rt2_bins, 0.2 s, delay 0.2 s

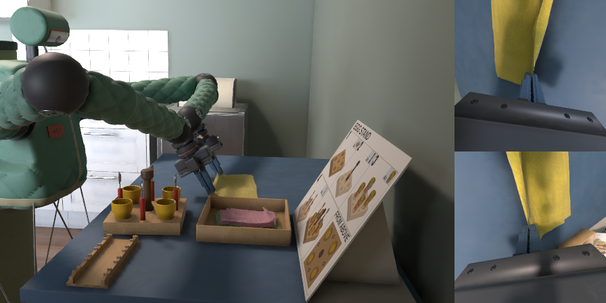R 680 -66 24, 50 6 -87, 86 10 50, 2. L 657 134 23, 50 5 -87, -86 -10 -50, 2. Base. Camera 994 -1276 419, -21 95 -22, 98 22 2

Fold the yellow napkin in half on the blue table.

0 128 128 128 128 128 128 209 128 128 128 128 128 128 209 128 128 128
